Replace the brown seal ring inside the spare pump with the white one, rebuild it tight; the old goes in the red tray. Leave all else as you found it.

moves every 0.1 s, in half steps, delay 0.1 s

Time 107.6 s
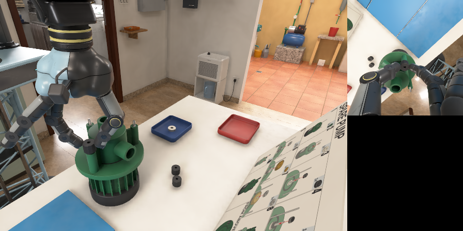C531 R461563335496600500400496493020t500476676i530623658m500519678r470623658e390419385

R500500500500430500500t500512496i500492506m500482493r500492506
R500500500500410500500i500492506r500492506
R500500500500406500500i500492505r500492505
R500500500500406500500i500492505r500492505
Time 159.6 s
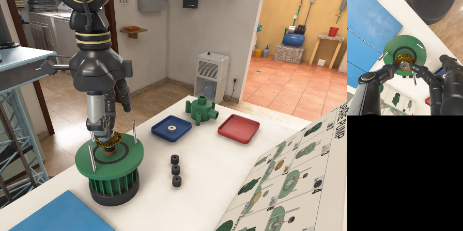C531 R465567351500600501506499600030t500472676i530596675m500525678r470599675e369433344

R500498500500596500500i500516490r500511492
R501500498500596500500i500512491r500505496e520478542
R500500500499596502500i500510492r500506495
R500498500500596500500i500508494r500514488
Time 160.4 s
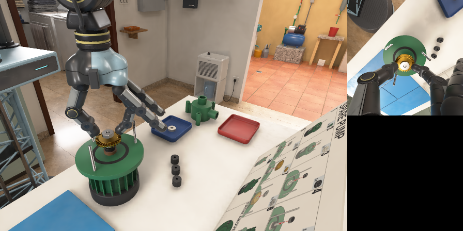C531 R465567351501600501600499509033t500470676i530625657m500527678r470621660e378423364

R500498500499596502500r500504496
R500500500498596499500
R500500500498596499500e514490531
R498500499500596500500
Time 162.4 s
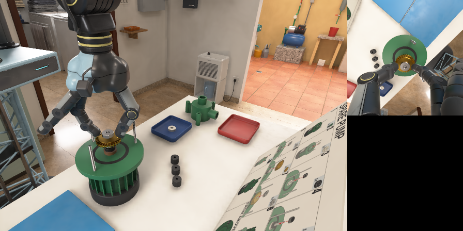C531 R465568351499600500400499502033t500470676i530624658m500527678r470622659e393419393

R502500501t500503500m500498500r500503498
Rt500506500m500495500
Rm500495500
Rt500506500m500495500
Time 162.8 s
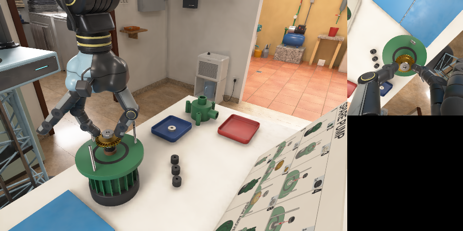C531 R465568351499600500400499501029t500473676i530624658m500525678r470623658e393419392

Rt500501499m500495500
Rt500503499m500496499
Rt500508497i500498502m500490496r500496504
Rt500513496i500494505m500485494r500493506
R500500500500494500500t500514495i500490508m500483493r500493506
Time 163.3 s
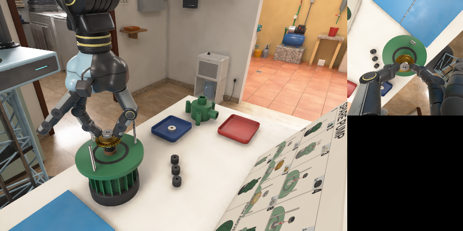C531 R465568351499600500400499501023t500475676i530624658m500521678r470624657e393419392

R500500500500462500500r500492506
R500500500500426500500i500492506r500492506
R498500499500406500500i500492505r500492506e482500472
R498500499500404500500i500492505m500483494r500492505
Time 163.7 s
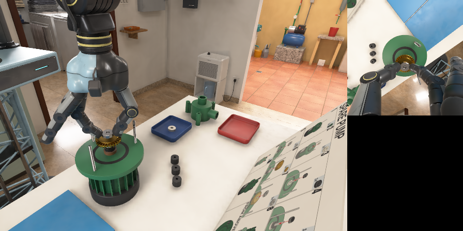C531 R465568351499600500403499475020t500477676i530614666m500520678r470615665e392419391

R501500498500404500500i500492505r500492505
R501500498500404500500i500492505r500492505
R501500498503404499500i500492504r500492504
R501498498503404499500
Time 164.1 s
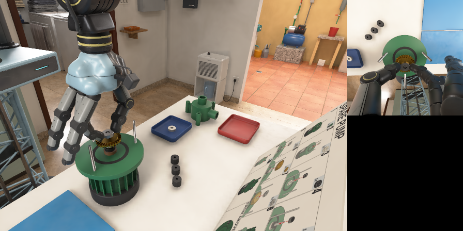C531 R465568351500600499443499418020t500477676i530604672m500520678r470605671e389419385

R501500498500404500500e482502467
R500500500500404500500i500495502r500495502
R500500500500404500500
R500500500503404499500
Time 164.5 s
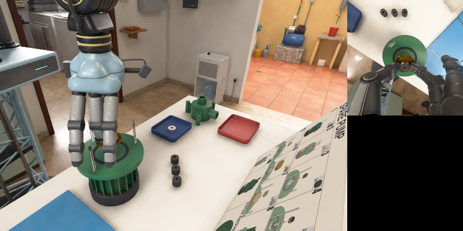C531 R465568350500600499510499400020t500477676i530598675m500520678r470598675e386419379

R500500500503404499500
R501500498500402500500e482508463
R502500501500402500500
R502500501500404500500
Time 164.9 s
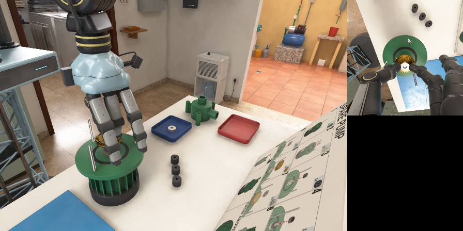C531 R465568350501600499572499431020t500477676i530595676m500520678r470595676e382421373

R502500501502404501500
R502500501502404501500
R500500500502404501500e479516455
R500500500501404498500
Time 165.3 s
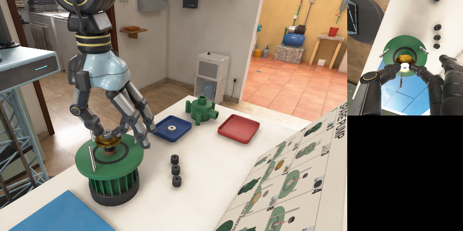C531 R465568351500600500600500494020t500477676i530595676m500520678r470595676e379423365

R502500501501404498500
R502500501500404500500
R502500501500404500500e481524451
R500500500502404501500
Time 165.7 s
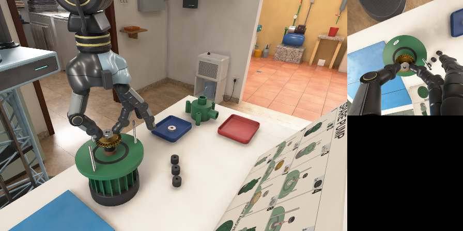C531 R465568351501600500580499560020t500477676i530595676m500520678r470595676e375426356

R500500500502404501500
R499500502500404500500
R499500502500404500500e480534449
R500500500500404500500
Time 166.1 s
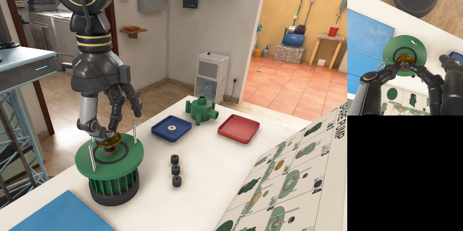C531 R465567351500600501522499597020t500477676i530595676m500520678r470595676e371432346

R500500500502404501500
R499500502500410500500
R500502500500442500500
R500500500500478500500
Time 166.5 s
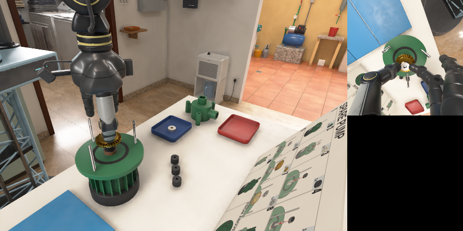C531 R465567351499600500455499589019t500477675i530595676m500520678r470595676e367440336

hold
Rt500511497m500482493
Rt500508498m500487495
Rt500503499m500495498
Rt500500499m500501500
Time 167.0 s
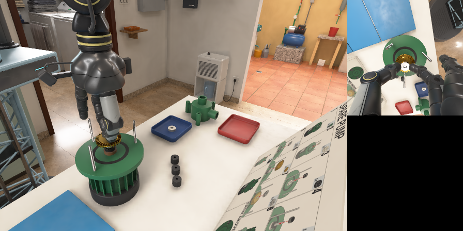C531 R465567351499600500447499585020t500477676i530595676m500521678r470595676e366441335

R500502500500502500500t500499500
R500500500500508500500
R499496502500538500500t500499500m500501500e502486514
R499494502500572500500t500497500m500502500
R500494500500590500500t500494500i500510495m500505500r500510495
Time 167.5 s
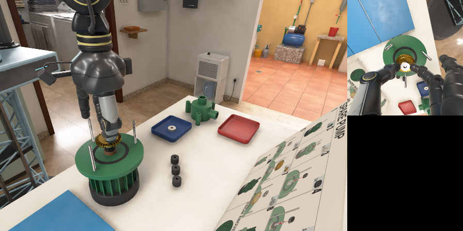C531 R465567351499600500457499590024t500476676i530595676m500523678r470595676e367439336

R502496501500594500500t500494500i500519489r500519489
R500498500500596500500t500497500i500520488r500520488
R500500500500596500500i500519487m500501500r500518488e517470548
R500500500500596500500i500513491r500511492
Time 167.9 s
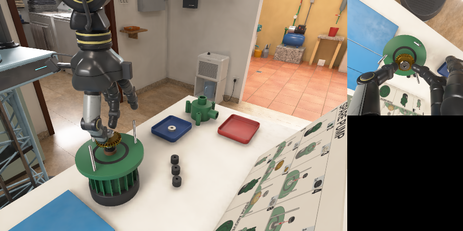C531 R465567351500600501523499597034t500470676i530610668m500527678r470611667e370432347

R500500500500594500500i500508494r500508494
R500498500500594500500i500504497r500504496e517478543
R500498500499594502500i500501499r500503497
R501500498500596500500i500503498
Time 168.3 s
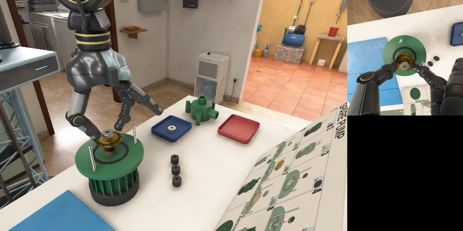C531 R465567351501600501580499560034t500470676i530623659m500527678r470623658e374426356

R500500500498596499500i500502498
R497500501498594499500e515486538
R500498500500594500500
R501500498500594500500
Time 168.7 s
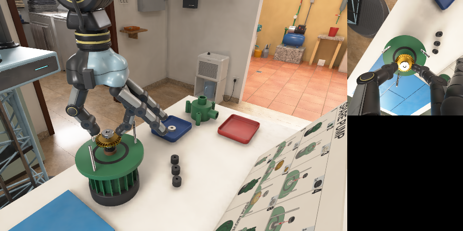C531 R465567351501600500600499494034t500470676i530624657m500527678r470624657e378422365

R501498498500594500500
R499498502500594500500
R498500499500594500500
R500500500499594502500e515494529
